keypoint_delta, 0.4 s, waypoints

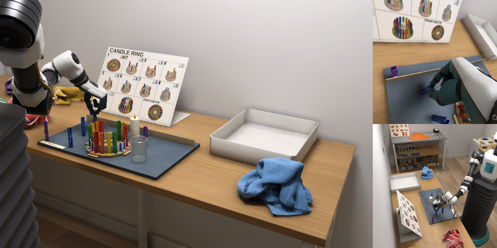R -331 497 1410, -11 99 11, 94 7 33, 0, tips 15 36 123, 17 55 125, 6 44 72, -10 40 63, -21 39 57. Base. Camera 586, 1 36 93, 100 -3 0

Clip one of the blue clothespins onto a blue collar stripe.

R511472488502500493500499498t502513496i502487494m500500495r500500495l500500497 B500500500
